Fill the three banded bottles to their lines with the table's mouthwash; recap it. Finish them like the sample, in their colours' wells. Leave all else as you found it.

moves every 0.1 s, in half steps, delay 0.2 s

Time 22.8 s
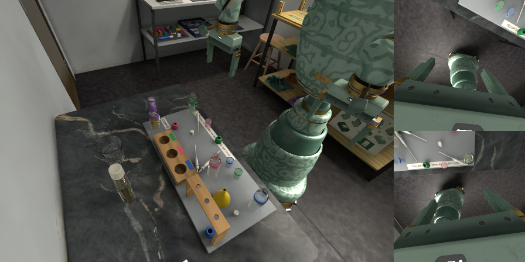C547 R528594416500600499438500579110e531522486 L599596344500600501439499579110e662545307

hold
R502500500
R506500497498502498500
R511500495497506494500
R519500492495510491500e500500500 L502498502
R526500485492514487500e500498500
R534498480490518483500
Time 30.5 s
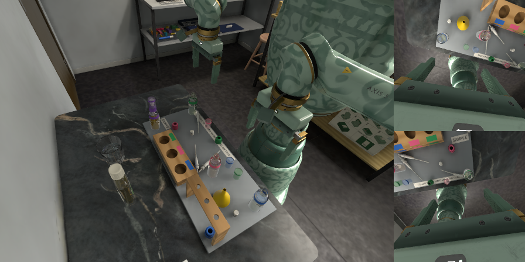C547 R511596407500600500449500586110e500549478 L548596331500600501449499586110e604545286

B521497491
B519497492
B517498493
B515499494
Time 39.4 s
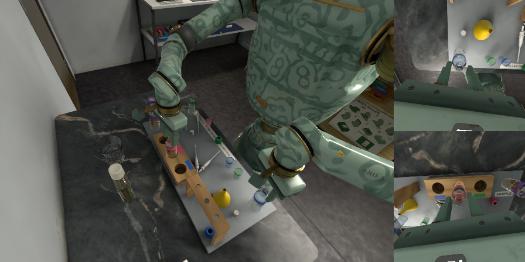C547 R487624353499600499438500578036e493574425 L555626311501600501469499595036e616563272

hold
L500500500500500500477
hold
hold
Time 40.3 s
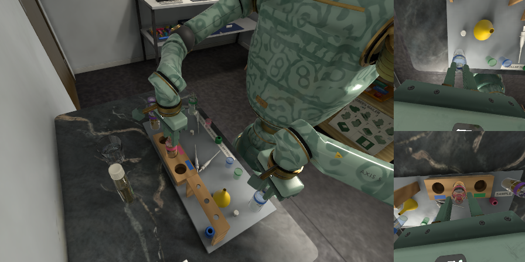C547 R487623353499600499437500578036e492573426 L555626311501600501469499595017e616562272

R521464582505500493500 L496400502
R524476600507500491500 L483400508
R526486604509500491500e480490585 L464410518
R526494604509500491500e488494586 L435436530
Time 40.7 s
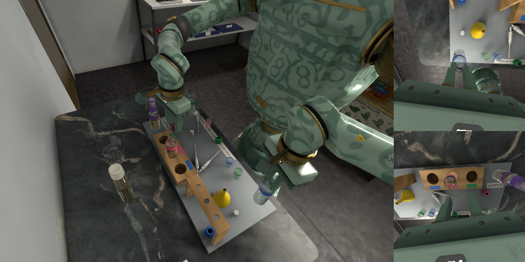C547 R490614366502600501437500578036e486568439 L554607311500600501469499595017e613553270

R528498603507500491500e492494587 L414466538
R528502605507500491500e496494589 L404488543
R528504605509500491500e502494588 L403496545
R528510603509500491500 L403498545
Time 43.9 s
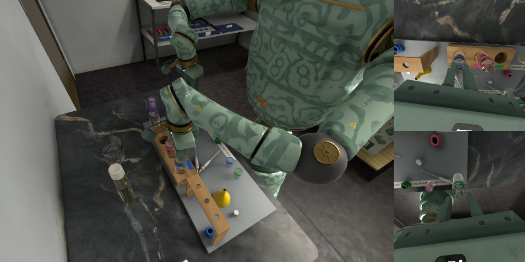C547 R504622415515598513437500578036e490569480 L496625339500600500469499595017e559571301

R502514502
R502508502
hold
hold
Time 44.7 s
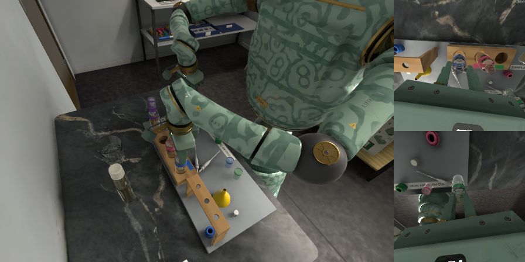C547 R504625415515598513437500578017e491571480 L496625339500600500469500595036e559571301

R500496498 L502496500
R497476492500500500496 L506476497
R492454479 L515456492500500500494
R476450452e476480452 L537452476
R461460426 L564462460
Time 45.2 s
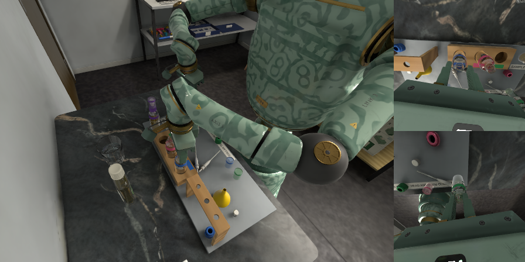C547 R504622414515598513437500578017e489568478 L497621338500600500469500595034e559568299

R454474411 L577476451
R451486407 L583490448
R451496407 L583508450
R451498407e501506407 L579528455e580518461
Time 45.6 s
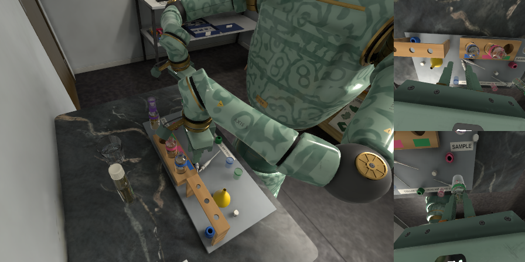C547 R495615398516598513437500578017e484565460 L510615329499600500469500595030e572564286

R449500407 L568550460e574532475
R451502409 L555566468e563538489
R459500424 L538562478
R470500445 L524548485
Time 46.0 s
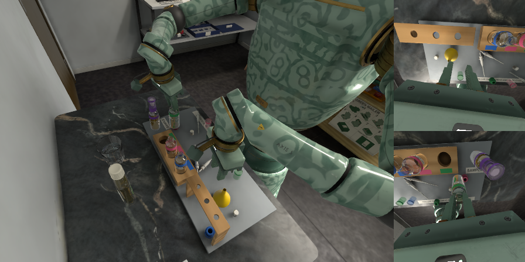C547 R484614378517598513437500578017e485566439 L526622320500600501469499595030e588570279

R483500472 L513526494
hold
R500502500
hold
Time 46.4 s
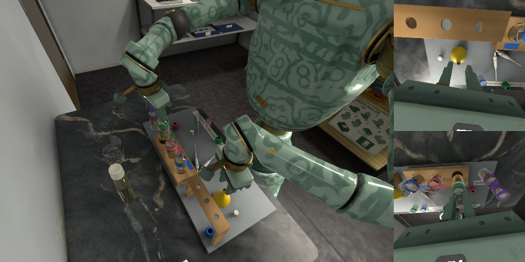C547 R479614368516598513437500578017e487565431 L530631317500600501469499595030e593573279

hold
hold
R500506502
R500516500
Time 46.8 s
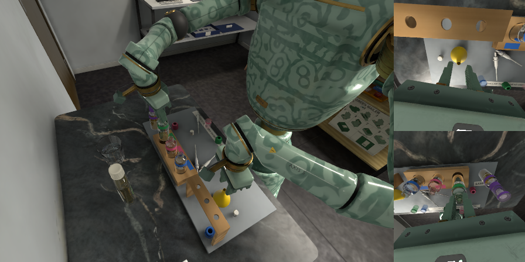C547 R479614368516598513437500578017e487565431 L530631317500600501469499595030e592573279

R500526500
R500532500
R500532500
R500526500
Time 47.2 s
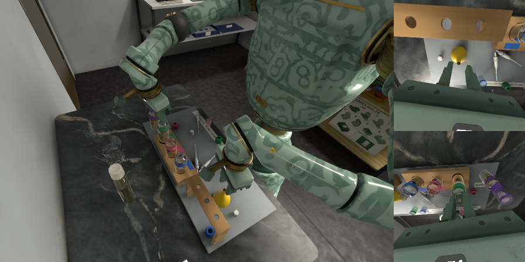C547 R479619368516598513437500578017e488568431 L530631317500600501469499595030e592573279

R502514500
R502504502
R500500502
hold
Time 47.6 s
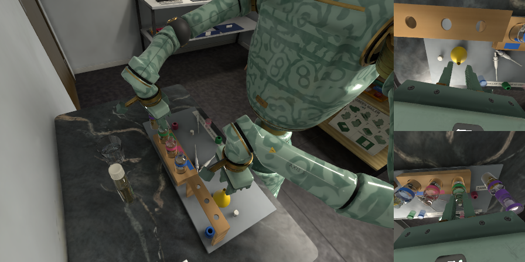C547 R479623368516598513437500578017e489570430 L530631317500600501469499595030e592573279

R500500500500500500519 L502502500
L500516498
L500530496
L500532498
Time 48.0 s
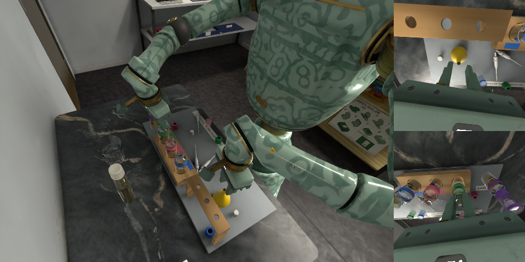C547 R478623368516598513437500578036e489570430 L530631317500600501469499595030e593574280

L502526500500498500500
L500516500
R500496502 L500508500500500500478
R504480504
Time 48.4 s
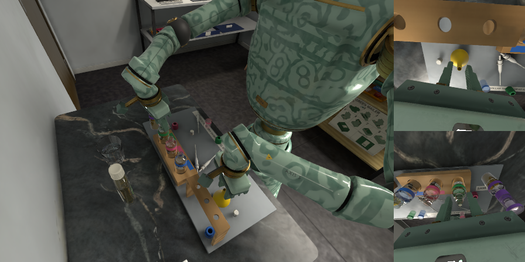C547 R479623368516598513437500578036e489570430 L530638317500600501468499595030e593577281

R511466507498500498540
R517470506486504498540
R521480504473510495528
R521486504467512494500
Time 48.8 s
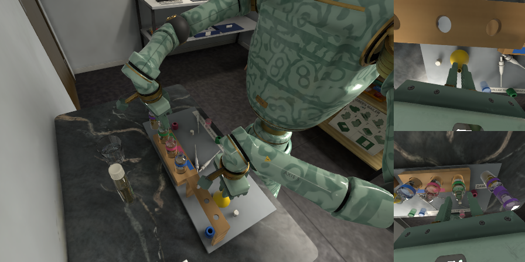C547 R480619368516598511437502578065e487569435 L530639317500600501468499595011e593577281

R521488504467512492500e507540564 L500496502
R523488503467512490500 L501478506
R523488503465512490500 L498460514504500502500
R523486503465510490500 L493460525513496511500
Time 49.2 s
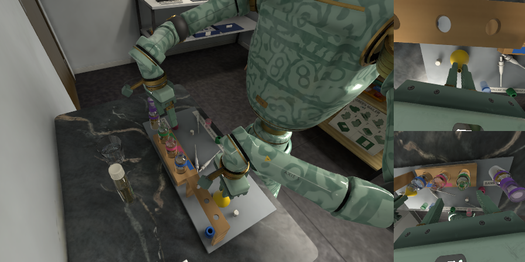C547 R484616369521597486445524580078e488576448 L530638317500600501468499595011e593576281

R523486505467510490500 L490468533524492519500
R525486503467510490500 L490474535529490523500
R525488503467512490500 L490476537529490525500
R523486505466510488500 L488476538531492525500
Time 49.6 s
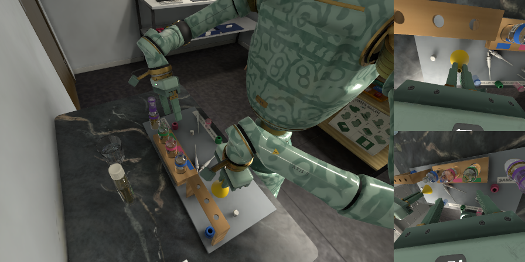C547 R489613370525588460453547575078e493584462 L528630323490599513465484592011e598575279

R521486508466510486500 L488474540531492523500
R521486506466510486500e548540547 L488474540531492523500
R523486505466510488500 L488474540531492523500
R523484507466508488500 L488474540533492522500
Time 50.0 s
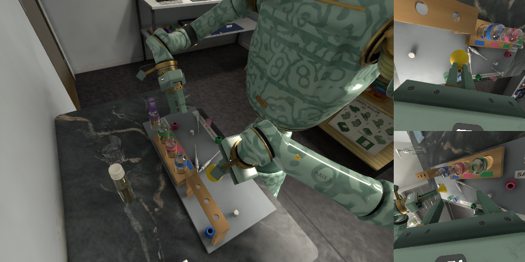C547 R494610371528573437464569563078e502592473 L526624331473590533464458583011e606578279

R521484508466508486500 L490474537533492520500
R521484508466508484500 L490474537533492520500
R523482507466506484500 L490472537533492520500e532526516
R523482507466506484500 L490472537535494520500e530528519
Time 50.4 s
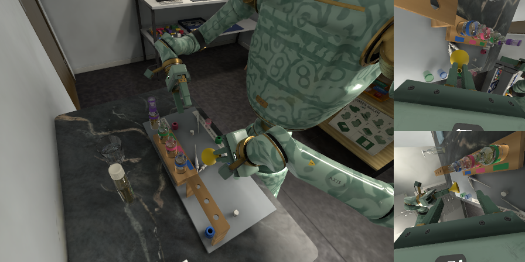C547 R498607373529552419475585546078e513599481 L523619339457574551468434568011e613581280

R521482508468506484500 L490472539535494520500
R521482510468506484500 L490470537535494520500
R521482512466504484500 L492470537535496520500
R521484512466504484500e568530496 L492470537535496520500
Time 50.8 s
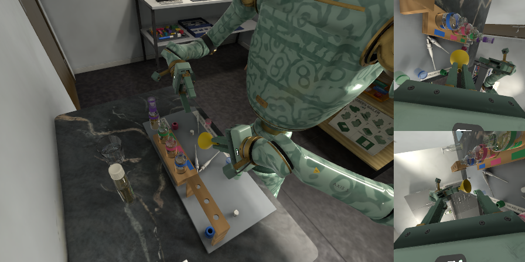C547 R503603374530527408488596524078e526604485 L521613347445552565476415547011e619587284

R519484510468504486500 L492470537534496518500
R513490507481502492500 L492470535534498518500
R504496502494500497500 L492468533534498518500
L492468533534498518500
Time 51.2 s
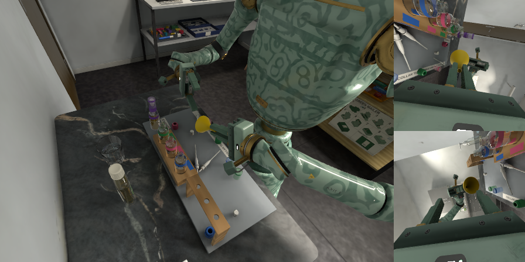C547 R507600377529501404499600501078e538609485 L519606355437526573487404523011e622594291

L493472531530498519500
L498482518519500512500
hold
hold
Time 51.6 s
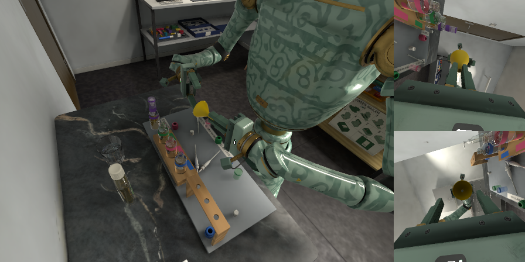C547 R507600377529500404499600500078e538609484 L518600361434500576499400500011e624603301

hold
hold
hold
R506500483
R510500465
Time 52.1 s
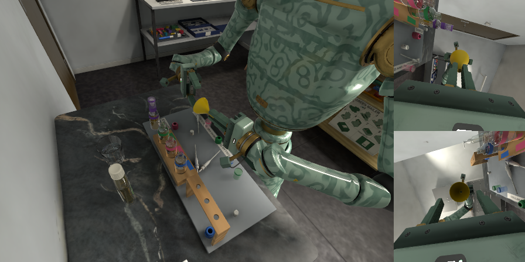C547 R507600377529500404499600500078e538609484 L518600361435499576500400499011e624603301

R512498462
R509498471
R506498483
R503500492
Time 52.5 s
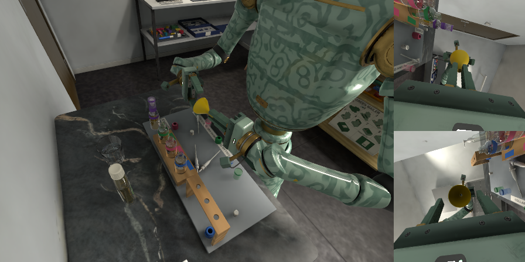C547 R509600370529500404499600500078e537611479 L518600361435499576500400499011e624603301

R502500498
hold
R500500502500500500473
hold
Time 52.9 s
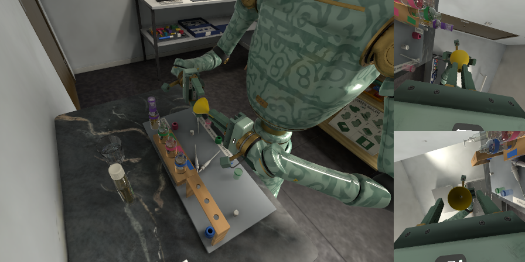C547 R509600368529500404499600500078e537612478 L518600361435499576500400499011e624603301

R500500500
hold
hold
hold
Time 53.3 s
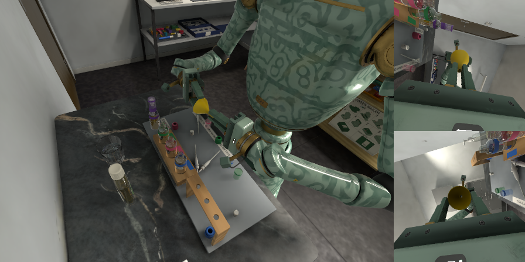C547 R509600369529500404499600500053e537612478 L518600361435499576500400499011e624603301

L500500502500500500526
hold
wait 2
L503498490500500500516
L505498469498500500500
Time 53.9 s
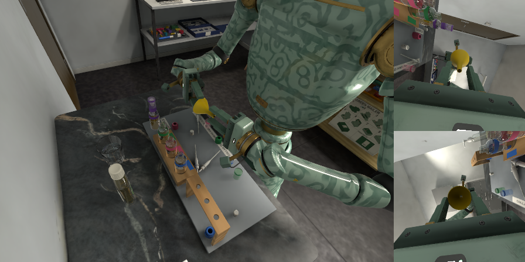C547 R509600369529500404499600500053e537612478 L518600361435499576500400499037e624603301

R496498504 L495504458490500497500
R487496510 L471508461477498491500
R482498504507502505500 L452508467466496486500
R486502487516504516500 L446508468464496486500
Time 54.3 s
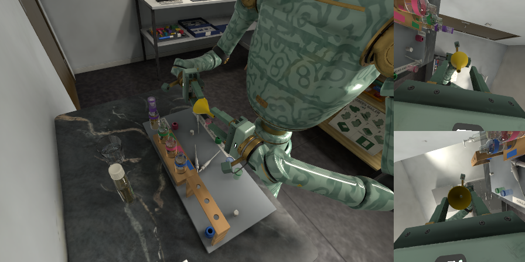C547 R509600369529500404499600500053e536611479 L517600355435504576498400504053e622599296

R491502473523504524500 L448508466464498486500
R492504469527504525500e454488483 L448508466464498486500
R491504471529504525500e453488477 L446510468464498486500
R493504471529504525500 L446508470464500484500
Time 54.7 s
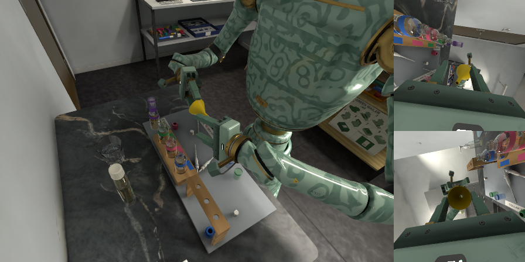C547 R506600366526516405487598513053e528609477 L505602348435530570488405530053e608589286

R493504471527504525500 L448506468464500484500
R493504471527502527500 L448506466464500486500
R491502473529502527500 L450506467464500486500
R489502473529502525500 L450506467464502484500
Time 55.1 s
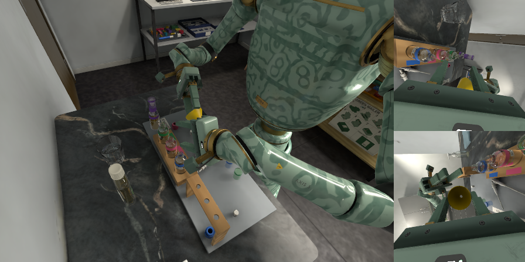C547 R504601359518539410470589533053e517606470 L493604342440555558479419554053e592582284

R491502473529502525500 L450504467464502484500
R493502473529500525500 L448504468464502484500
R491500475529500525500e466474435 L450504467464502484500
R491500475529500525500 L450504467466504484500
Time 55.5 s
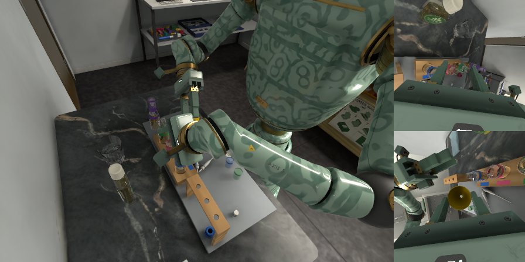C547 R502602353507561421455573552053e507600459 L482606335448574542472439574053e576574287

R491500475529500525500 L450504466466504484500
R491502475531500525500 L450504466466504482500
R491500475531498523500 L450502467466502482500
R491498475531498523500 L450502467466504482500
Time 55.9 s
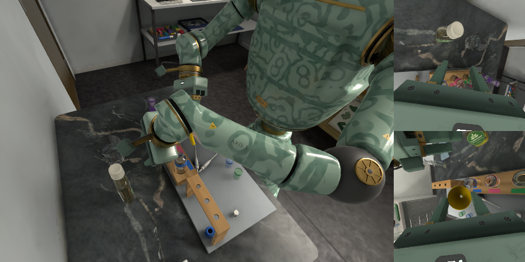C547 R499602347494577436444551566053e501593444 L471608327459589522468464588053e560564296

R491498475531498523500 L452502467466504484500
R491498477531498523500 L454500471468504484500
R491496477531498523500 L469500479477502489500
R491496477531498521500 L487500493489502495500
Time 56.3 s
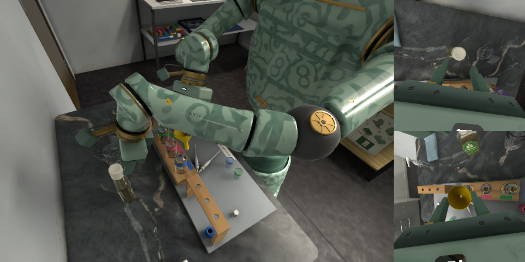C547 R497602342481587455437524574053e497584429 L460608320472596499467491594053e545555313

R496496480524498515500
R499498490511500509500
hold
L500500502
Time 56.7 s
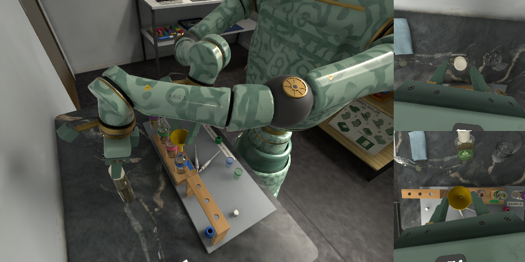C547 R495602337470591473434501576053e498577418 L457608318475597492468500595053e543553318

hold
R502498500
hold
R502504500
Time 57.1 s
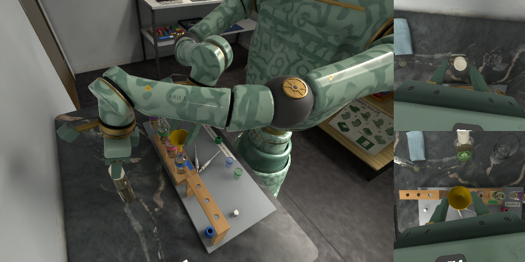C547 R495602337469591473435500576053e498577419 L457608318475597492468500595053e543554318

R502512500498500502500
R502522500496500504500
R502534502
R502538502
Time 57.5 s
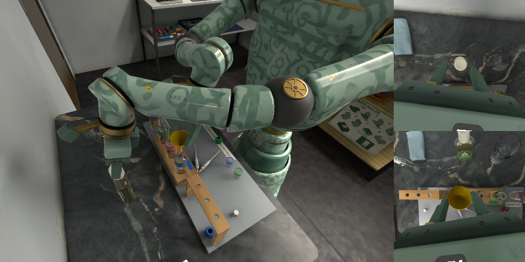C547 R495604337468591472435500576053e499579419 L457608318475597492468499595053e543554318

R502536500
R502526500
hold
hold
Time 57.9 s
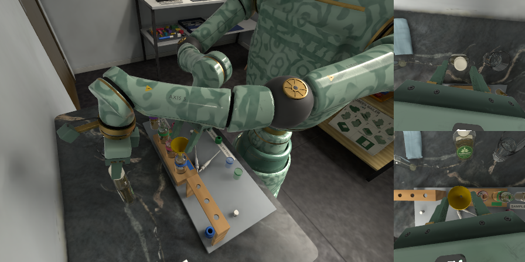C547 R495612337467590471435500576053e500582421 L457608318475597492468499595053e543554318

hold
R500502500500500500521 L498518504
L497534506
L494536505
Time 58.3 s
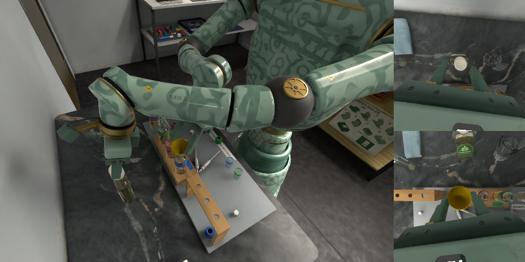C547 R495612337467590471435500576053e500582421 L456609318475597492468499595053e543554319

L494528501
L498516498
L500508500
L500502500
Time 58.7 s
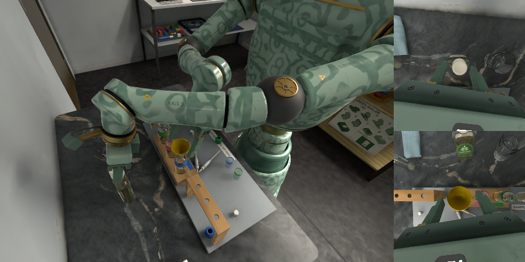C547 R495613337467590471435500576074e500583421 L455616319475597492468499595053e541556323

hold
hold
L500498500500500500472
hold
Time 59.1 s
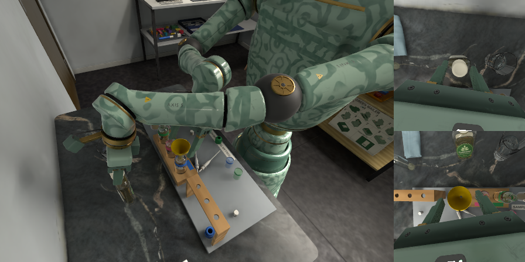C547 R495612337467590471435500576074e500583421 L455617318475597492468499595053e541556324

hold
hold
R502494502500498500522 L502494502
R502472504498496500500 L508468503
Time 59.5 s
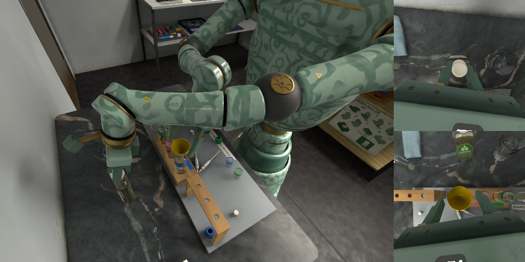C547 R495612337467590471435500576074e500583421 L455617318475597492468500595033e541556324

R505448507494494501500 L515440504
R514432517488484503500 L515424504500508498500
R521430524483476508500 L513422507498516496500
R526438537479474508500e482510552 L509424505497526494500
